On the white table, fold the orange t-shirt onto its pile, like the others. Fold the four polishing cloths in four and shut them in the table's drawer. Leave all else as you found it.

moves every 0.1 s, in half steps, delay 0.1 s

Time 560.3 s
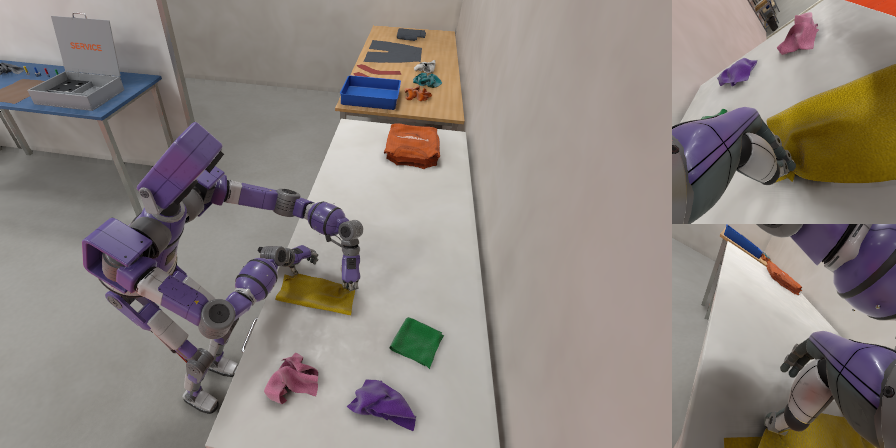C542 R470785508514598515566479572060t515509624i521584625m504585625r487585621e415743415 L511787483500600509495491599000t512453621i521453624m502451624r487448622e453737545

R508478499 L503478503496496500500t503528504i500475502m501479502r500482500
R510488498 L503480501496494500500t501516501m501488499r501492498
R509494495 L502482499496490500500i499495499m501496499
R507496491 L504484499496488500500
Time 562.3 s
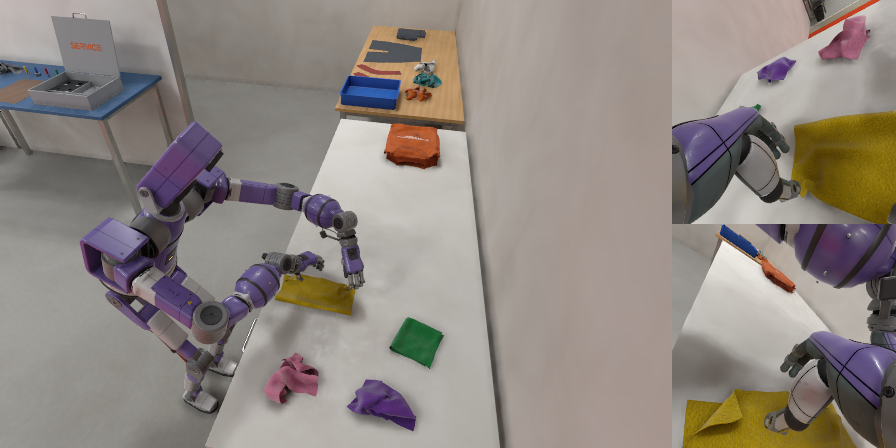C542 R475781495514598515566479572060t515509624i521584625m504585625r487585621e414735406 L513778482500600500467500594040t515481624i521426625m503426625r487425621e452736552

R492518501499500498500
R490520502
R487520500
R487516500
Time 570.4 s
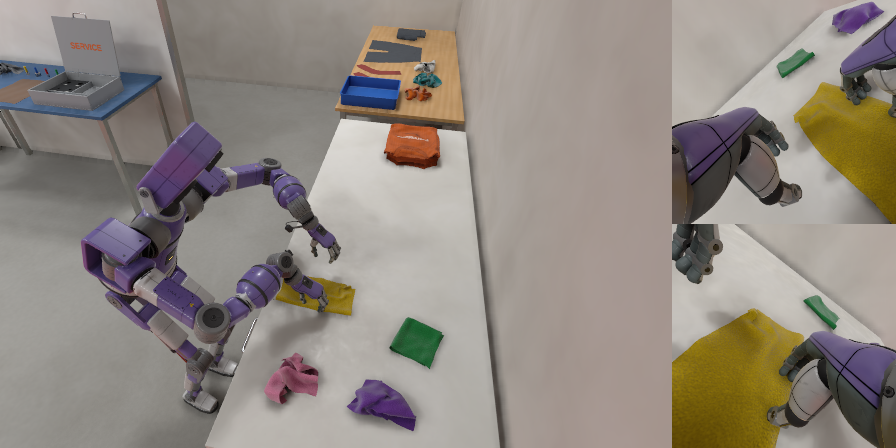C542 R481790466500600500597500477045t515516625i521576626m504576625r487578621e413740409 L489775509501600501410500544050t515486624i521421625m504421625r487420621e432730587

Ri500494500
R498508501500500500500t500505500m500495500r500495500
Rt500501500i500499500m500499500r500496500
Rt501506499i500497499m500499500r500493500
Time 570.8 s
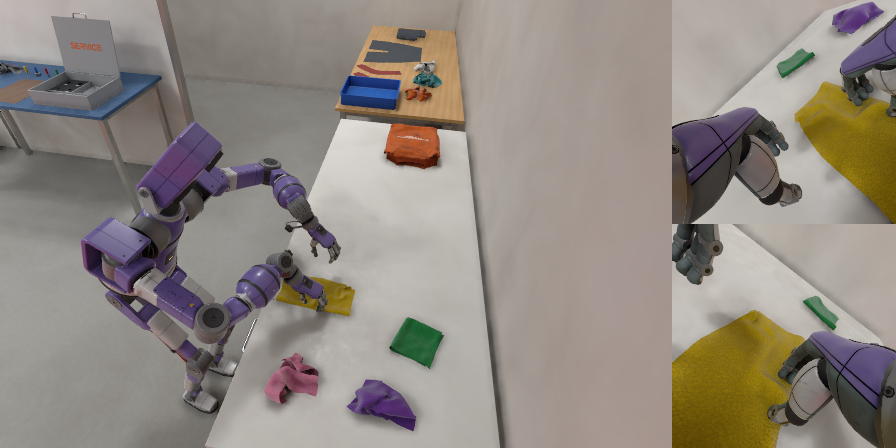C542 R481790467501600500597499477038t514519625i521572626m504571625r487572621e413740409 L489775509500600501410500544050t515486624i521421625m504421625r487420621e432730587

Rt501511498i500494499m500497499r500494500
Rt501512498i500493499
R499508498
Rt501506499i500496499m500498500r500498500
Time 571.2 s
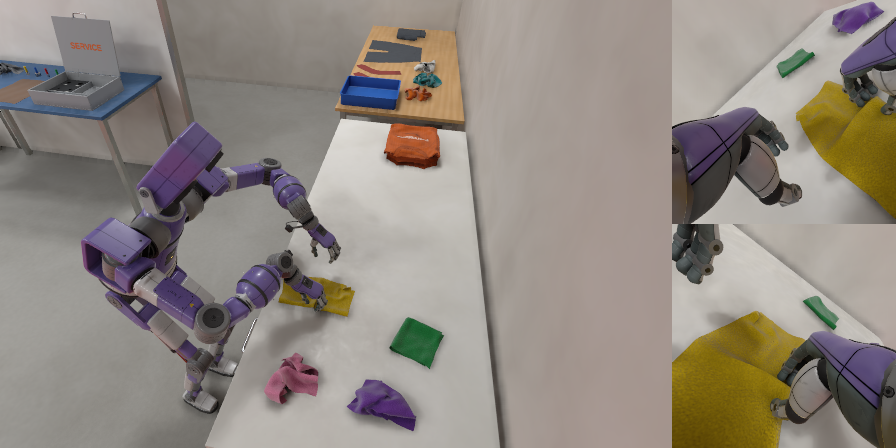C542 R481790466501600500597499477023t515529623i521566625m504568624r487566621e413741409 L490775509500600501410500544050t515486624i521421625m504421625r487420621e432730587

Rt500501500i500498500r500497500
Rt500499501
Rt500500501i500498500m500498500r500498500
R498508501497500499500t500504499i500496499m500497500r500498500
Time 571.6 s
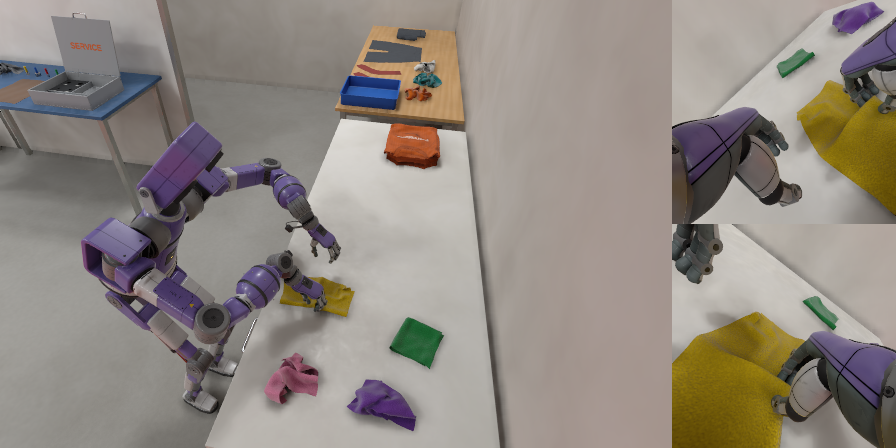C542 R481790466501600500597499477020t516531623i521565625m504567624r487563621e413741409 L490775509501600501410500544050t515486624i521421625m504421625r487420621e432730587

Rr500498500
R497510499t500505499i500496500m500498500r500498500
R499508498500500500500
Ri500498500m500499500r500499500
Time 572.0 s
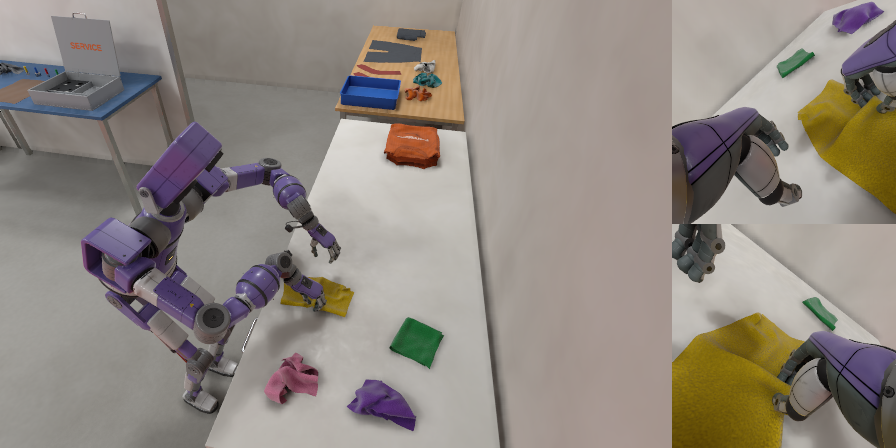C542 R481790466502600499597498478014t516534622i521561624m504564624r487561621e413741409 L489775509501600501410500544050t515486624i521421625m504421625r487420621e432730587

R497508499500500500500t500503500i500497499m500498500r500498500
Rm500498500
Rt500503500i500497500m500498500r500498500
R500508500m500498500
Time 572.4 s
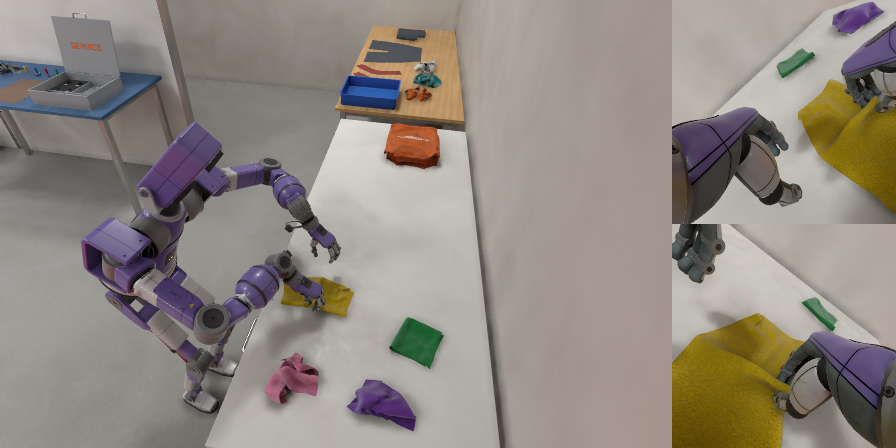C542 R481790466503600499597497478010t516536623i521560625m504562624r487558621e413741409 L489775509501600501410500544050t515486624i521421625m504421625r487420621e432730587

Rr500499500
Rt500501500m500498500r500498500
Rt500506499i500495499m500497500
R499510498499500498500t502517494i499489496m500494498r500498500
R497508499t503529486i499482492m500490496
R497508499499500498500t503529485i499481492m501490496r500498500
R498508501499500498500t502524488
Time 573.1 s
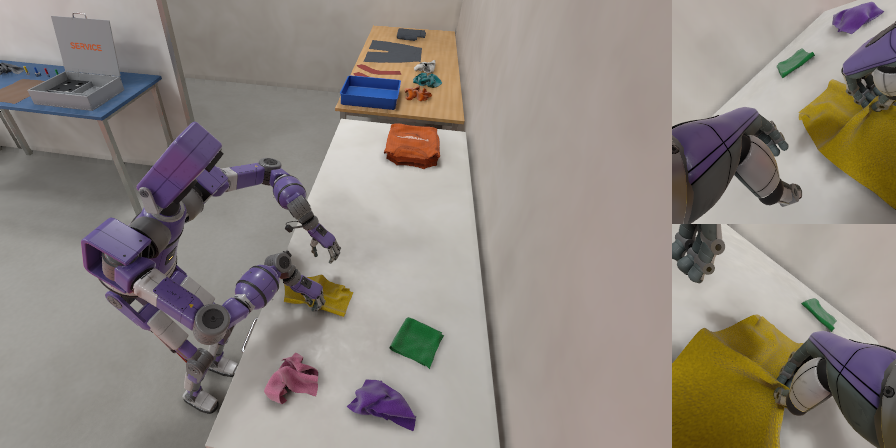C542 R481790466504600499597496477001t517542621i521557624m504558624r487556621e413741408 L489775509500600501410500544050t515486624i521421625m504421625r487420621e432730587

hold
Rt502525487i499482492m500491496r500498500
R500510500i498481492m500490496
hold
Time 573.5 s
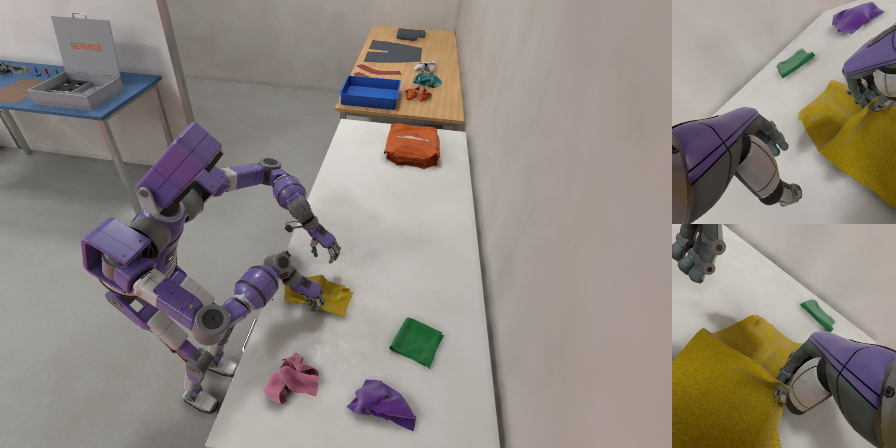C542 R481790466505600499597495477000t518542621i523557624m505558624r487554622e413741408 L489775509501600501410500544050t515486624i521421625m504421625r487420621e432730587

Rr500499500
R499508496t504526486
Ri504480492r500499500
hold
Rm500491496
